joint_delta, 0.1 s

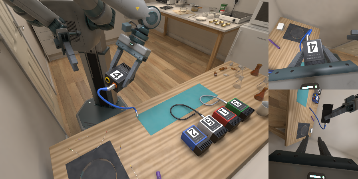R joints 134 -13 -114 139 -150 70 -135, 413 213 327, 64 62 -46, 26 38 89, 42. L joints 129 -2 109 126 77 89 46, 452 430 311, 40 -42 -82, -41 -88 25, 75. Torso joints 720. Camera 889 624 672, -72 -20 -67, -24 97 -4

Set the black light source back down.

R501500500500501499500500 L466530485471581464579490
